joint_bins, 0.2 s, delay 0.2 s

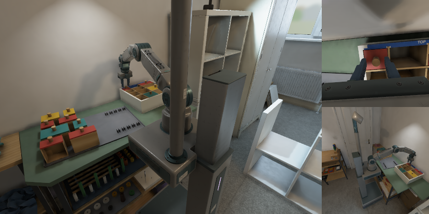R joints 12 62 1 50 1 59 -10, 771 -143 140, 16 0 -99, -4 -100 -1, 42. Torso joints 611. Base. Camera -382 501 617, 65 -59 -48, -68 -74 -2

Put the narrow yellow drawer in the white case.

117 115 132 147 125 122 126 98 128 128 128 128
